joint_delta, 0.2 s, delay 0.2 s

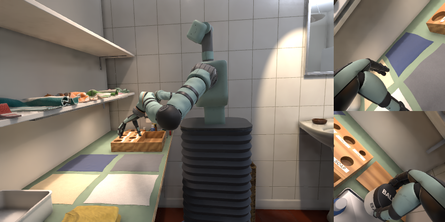R joints 15 57 -7 99 72 -76 36, 486 -415 165, 0 0 -100, 100 5 0, 47, tips 13 9 105, 18 69 106, 3 69 105. L joints 25 57 -36 133 61 -106 99, 399 231 183, 0 0 -100, -100 -10 0, 81, tips 13 10 103, 18 -89 104, 3 -90 105. Torso joints 342. Base. Camera 14 1196 438, 19 -97 -14, -98 -19 -4

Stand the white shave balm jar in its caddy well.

R601428414492443450578485t501517498i499491499m500493499 L499500500501500501500500 B500500500
